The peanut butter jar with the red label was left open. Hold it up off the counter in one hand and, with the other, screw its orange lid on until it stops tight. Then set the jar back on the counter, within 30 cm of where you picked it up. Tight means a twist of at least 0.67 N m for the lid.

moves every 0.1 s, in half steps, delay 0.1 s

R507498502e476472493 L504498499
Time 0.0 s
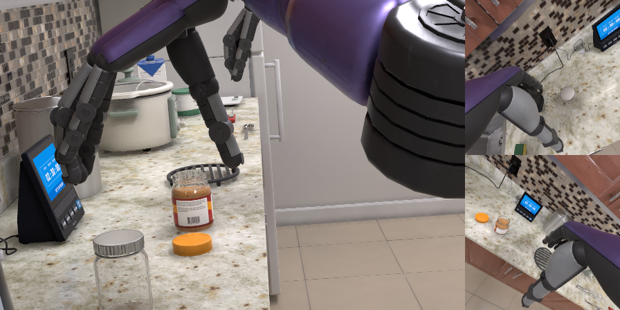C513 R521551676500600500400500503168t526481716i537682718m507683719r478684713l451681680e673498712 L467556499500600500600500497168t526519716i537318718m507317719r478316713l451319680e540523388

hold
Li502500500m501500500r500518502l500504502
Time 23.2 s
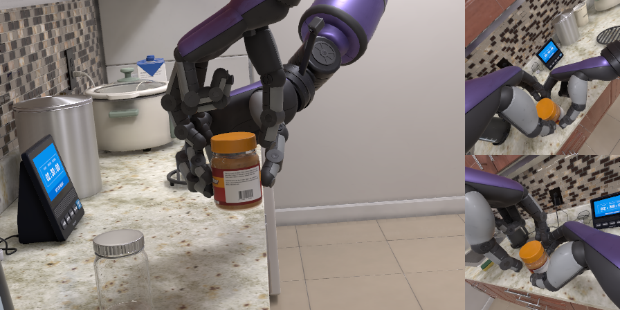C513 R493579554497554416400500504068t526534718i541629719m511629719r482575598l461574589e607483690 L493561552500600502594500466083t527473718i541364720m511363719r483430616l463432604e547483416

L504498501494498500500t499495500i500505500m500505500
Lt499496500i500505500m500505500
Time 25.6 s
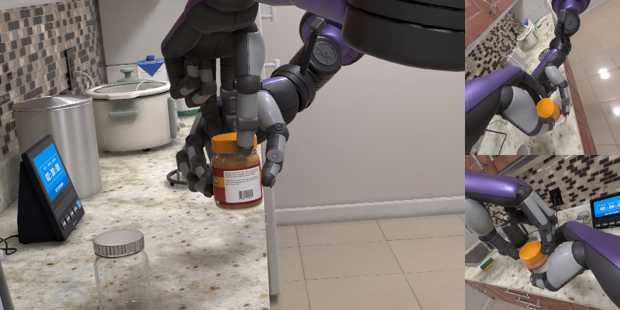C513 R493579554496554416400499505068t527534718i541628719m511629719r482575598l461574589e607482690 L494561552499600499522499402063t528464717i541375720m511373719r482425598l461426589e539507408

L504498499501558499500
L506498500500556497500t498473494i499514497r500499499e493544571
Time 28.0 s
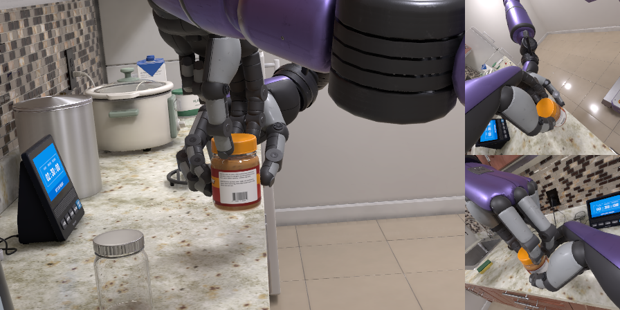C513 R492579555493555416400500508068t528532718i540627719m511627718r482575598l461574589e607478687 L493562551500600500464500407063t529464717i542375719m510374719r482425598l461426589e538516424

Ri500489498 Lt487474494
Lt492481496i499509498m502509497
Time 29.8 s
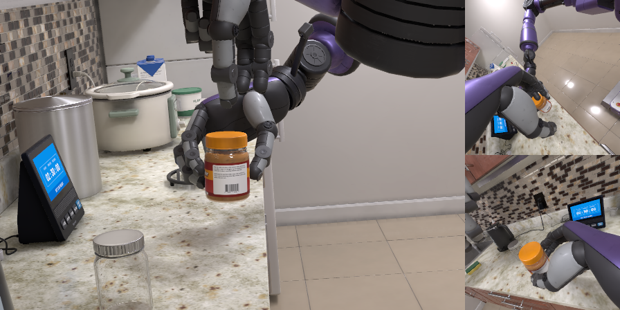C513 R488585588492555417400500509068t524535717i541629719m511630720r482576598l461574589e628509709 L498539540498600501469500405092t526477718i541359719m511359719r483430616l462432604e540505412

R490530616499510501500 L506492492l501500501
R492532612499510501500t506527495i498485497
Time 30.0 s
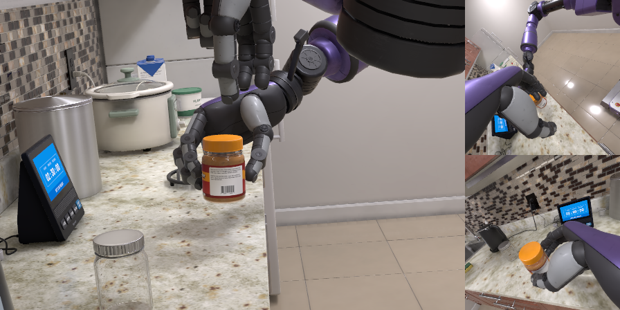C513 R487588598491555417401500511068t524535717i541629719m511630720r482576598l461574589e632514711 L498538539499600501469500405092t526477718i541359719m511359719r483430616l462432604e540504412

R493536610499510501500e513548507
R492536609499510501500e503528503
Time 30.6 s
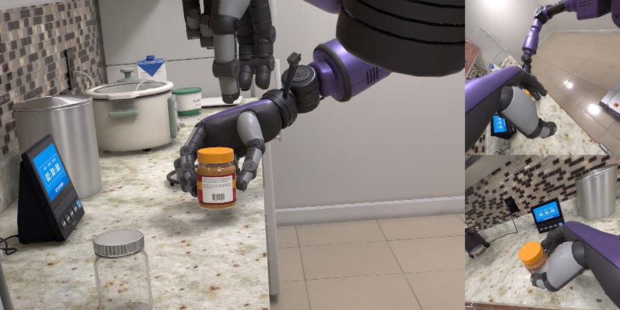C513 R482602632484554417402500519068t525535717i541629719m511629720r482576598l461574589e643530716 L498538539500600500469500405092t526477718i541359719m511359719r483430616l463432604e540504413

R500528520e461496491
R501516504e461492491
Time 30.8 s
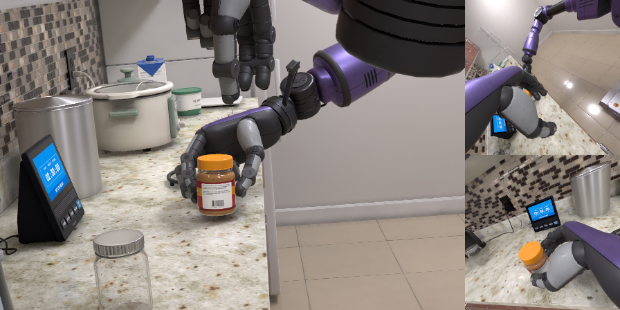C513 R482606635483554417402500520068t525535717i541629719m511629720r482576598l461574589e643530715 L498538539500600500469500405092t526477718i541359719m511359719r483430616l463432604e540504412

R503504497503502500500
R503496497
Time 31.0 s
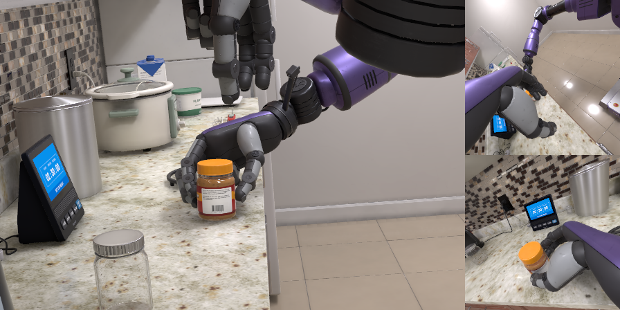C513 R482608635483554417402500521068t526535717i541629719m511629720r482576598l461574589e642530715 L498538539500600500469500405092t526477718i541359719m511359719r483430616l463432604e540504413

hold
hold
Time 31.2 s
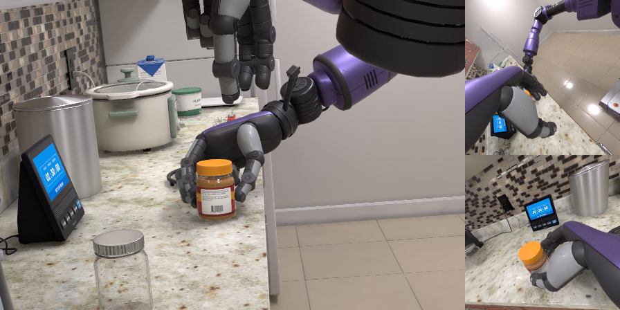C513 R482608635482554418402500521068t526535717i541630719m511629720r482576598l461574589e642530715 L498538539500600500469500405092t526477718i541359719m511359719r483430616l463432604e540504413

R504498499t502514498i499492499m500494499l500499500
Rt499500500i500499500m500499500l500500501
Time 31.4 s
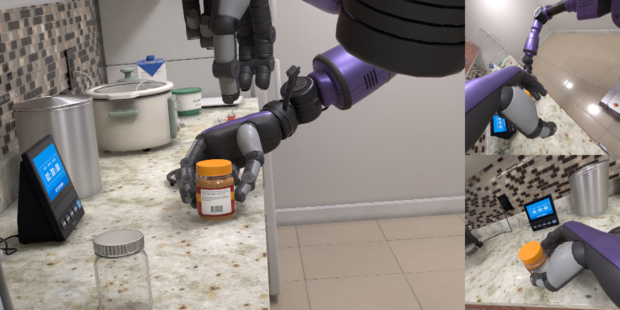C513 R482608635482554418402500521068t527535717i541630719m511629720r482576598l461574589e642530715 L498538539500600500469500405092t526477718i541359719m511359719r483430616l463432604e540504413

Rt499498500i500501500m500501500l500501500
Rt499498500i500502500m500503500l501501500
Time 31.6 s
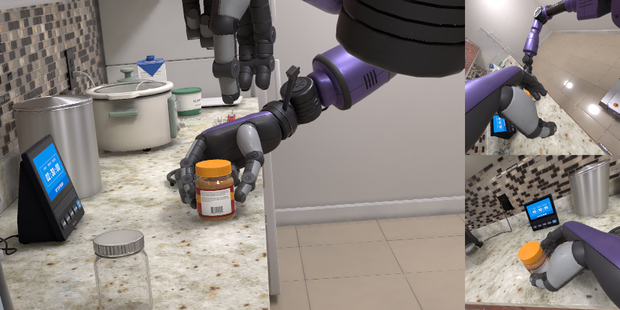C513 R481608634482555418402500521071t527533718i541631720m511630720r482575598l461573590e641529715 L498538539500600500469500405092t526477718i541359719m511359719r483430616l463432604e540504413

Rt499497500i500503500m500504500l501500500
Rt500493500i500507500m500508500r500499503l501498503
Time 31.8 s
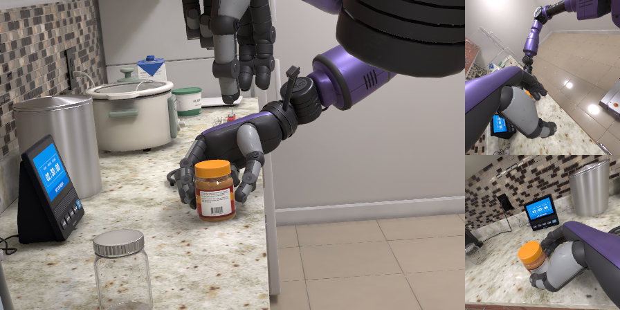C513 R482608634482554418402500521075t527532718i541633720m511633720r482575598l461574589e641530715 L498538539500600500469500405092t526477718i541359719m511359719r483430616l463432604e540504413

Rt500492500i500508499m500508499r500500506l501498504
Ri500504499m500505499r500498508l502496509
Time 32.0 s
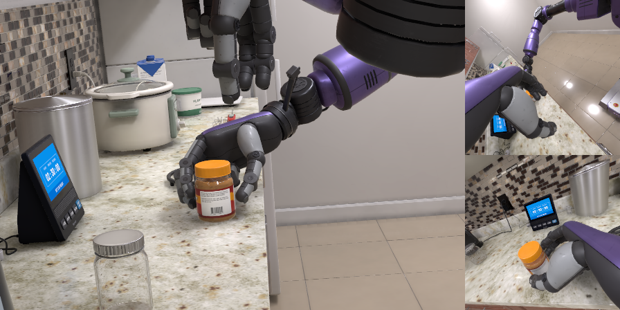C513 R482608634482554418402500521086t526526718i541639720m511638720r482575601l461572592e642530715 L498538539500600500469500405092t526477718i541359719m511359719r483430616l463432604e540504413

Ri500501500r501494508l501498505
Rr500495507l502496506
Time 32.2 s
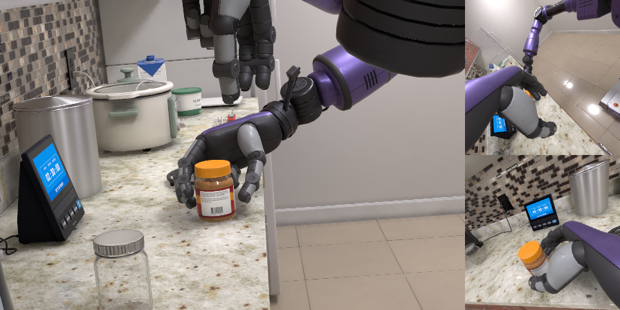C513 R482608634482554418402500521089t526524718i541640719m511640719r482573606l462570597e642530715 L498538539500600500469500405092t526477718i541359719m511359719r483430616l463432604e540504413

R506494509t500492500i500507500m500507500r500499508l502498505
R508488520t500491500i500509500m500509500
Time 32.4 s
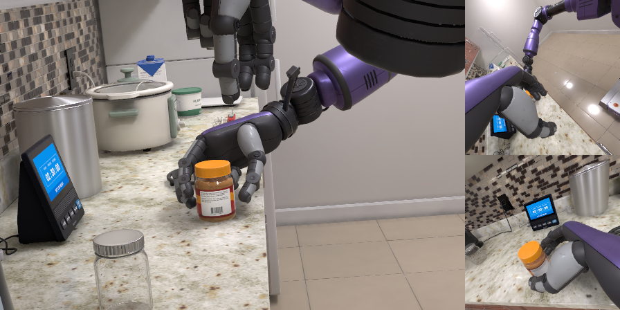C513 R482608634482554418402500521090t526524718i541640719m511640719r483569611l462568600e642530715 L498538539500600500469500405092t526477718i541359719m511359719r483430616l463432604e540504413

R511480537r500501503l500501503
R515468553t500497500r500500501
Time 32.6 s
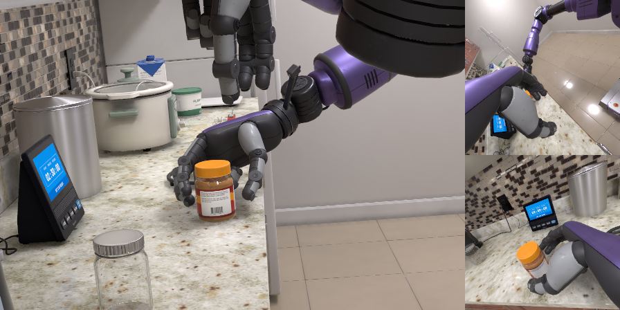C513 R483606638482554418402500521106t526516718i541648719m511648719r483570615l463568603e644530716 L498538539500600500469500405092t526477718i541359719m511359719r483430616l463432604e540504413

R516454565
R519442571
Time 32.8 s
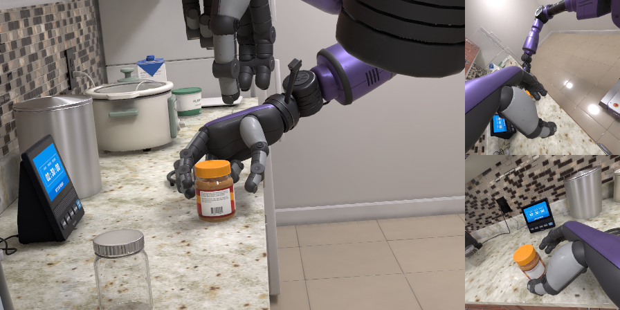C513 R483604643482554418402500521107t526515718i541649719m511649719r483570615l462568604e646530716 L498538539500600500469500405092t526477718i541359719m511359719r483430616l463432604e540504413

R518436567
R516436557
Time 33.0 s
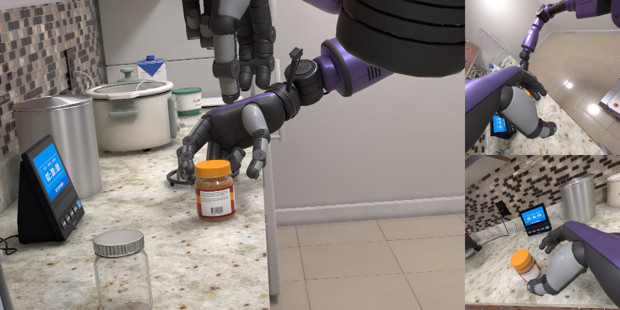C513 R485598651482554418402500522108t526515718i541649719m511649719r483570615l462568604e650531717 L498538539500600500469500405092t526477718i541359719m511359719r483430616l463432604e540504413

R512446541
R510460527
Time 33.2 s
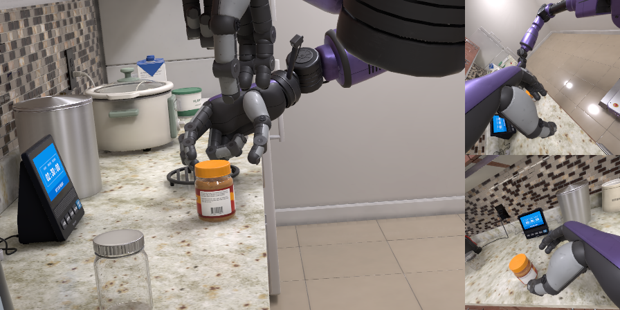C513 R486592656482554418402500522108t526515718i541649719m511649719r483570615l462568604e654532717 L498538539500600500469500405092t526477718i541359719m511359719r483430616l463432604e540504413

R508476514
R507488504
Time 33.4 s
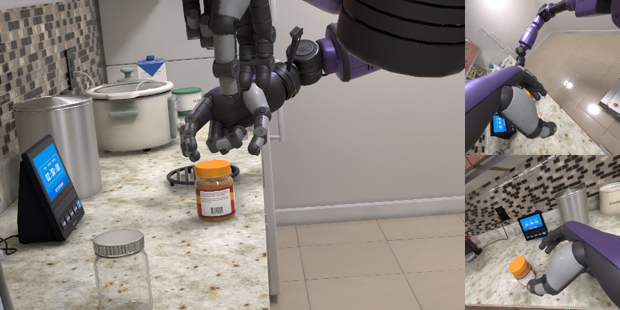C513 R486588659482555418402500522108t526515718i541649719m511649719r483570615l462568604e656532717 L498538539500600500469500405092t526477718i541359719m511359719r483430616l463432604e540504413

hold
hold
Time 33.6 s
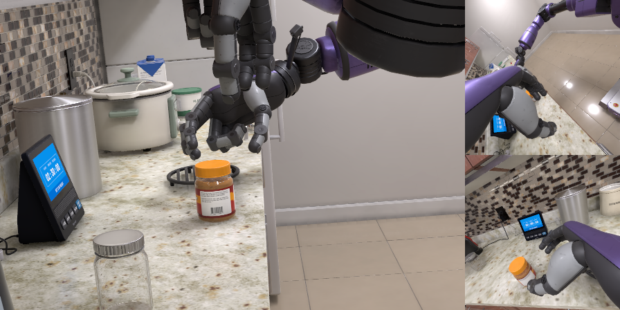C513 R487588659482555418402500521108t526515718i541649719m511649719r483570615l462568604e656532717 L498538539500600500469500405092t526477718i541359719m511359719r483430616l463432604e540504413

hold
hold
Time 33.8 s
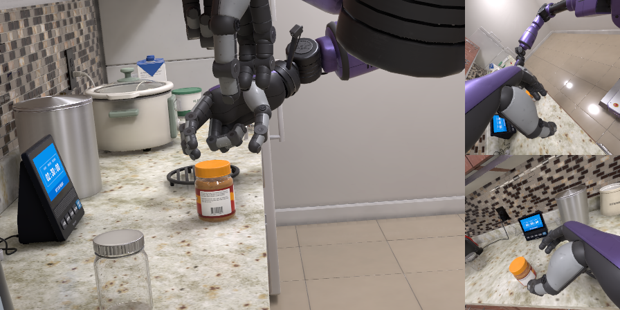C513 R487588659482555418402500521108t526515718i541649719m511649719r483570615l462568604e656532717 L498538539500600500469500405092t526477718i541359719m511359719r483430616l463432604e540504413

hold
hold
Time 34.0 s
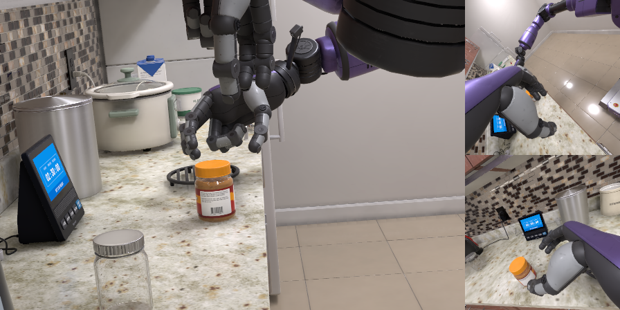C513 R487588659482554418402500521108t526515718i541649719m511649719r483570615l462568604e656532717 L498538539500600500469500405092t526477718i541359719m511359719r483430616l463432604e540504413

R507496499
hold
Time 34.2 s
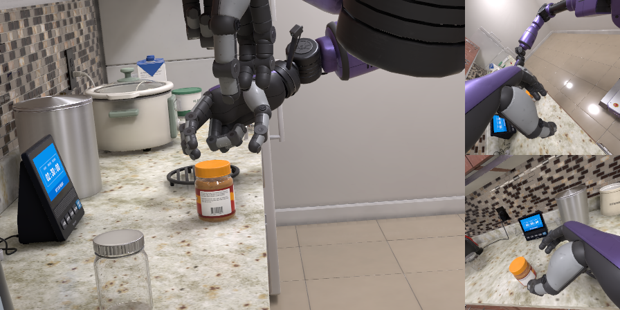C513 R487588659482554418402500521108t526515718i541649719m511649719r483570615l462568604e656532717 L498538539500600500469500405092t526477718i541359719m511359719r483430616l463432604e540504413

hold
hold
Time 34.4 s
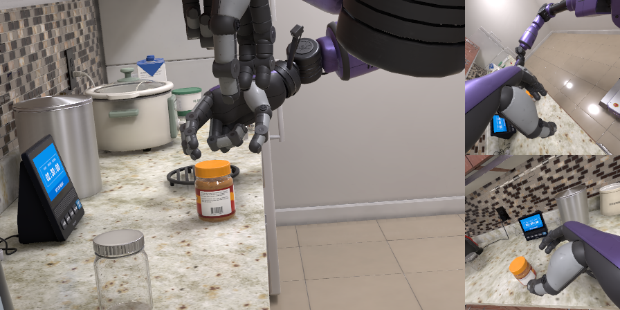C513 R487588659482555418402500521108t526515718i541649719m511649719r483570615l462568604e656532717 L498538539500600500469500405092t526477718i541359719m511359719r483430616l463432604e540504413

hold
hold
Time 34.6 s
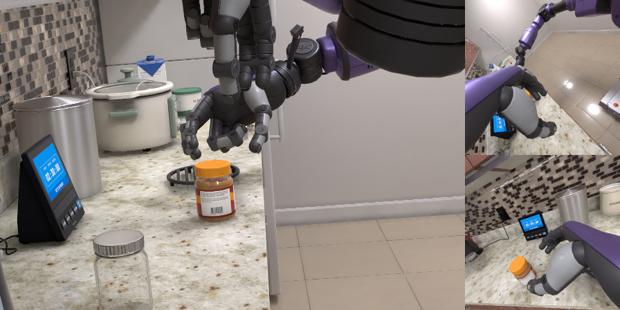C513 R487588659482554418402500521108t526515718i541649719m511649719r483570615l462568604e656532717 L498538539500600500469500405092t526477718i541359719m511359719r483430616l463432604e540504413

hold
hold
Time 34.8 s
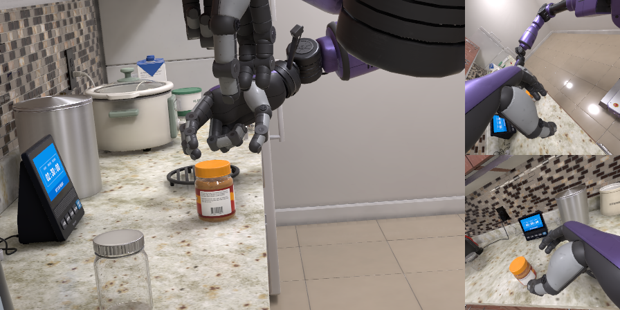C513 R487588659482554418402500521108t526515718i541649719m511649719r483570615l462568604e656532717 L498538539500600500469500405092t526477718i541359719m511359719r483430616l463432604e540504413

hold
hold
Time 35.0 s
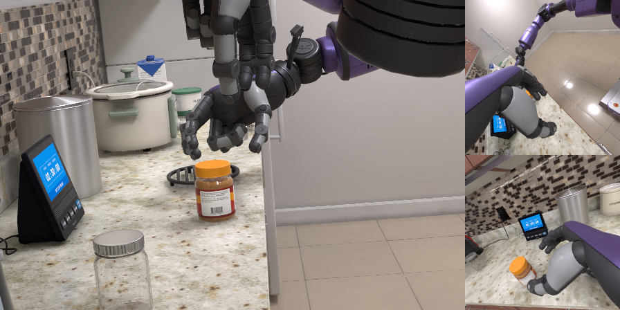C513 R487588659482554418402500521108t526515718i541649719m511649719r483570615l462568604e656532717 L498538539500600500469500405092t526477718i541359719m511359719r483430616l463432604e540504413

hold
hold
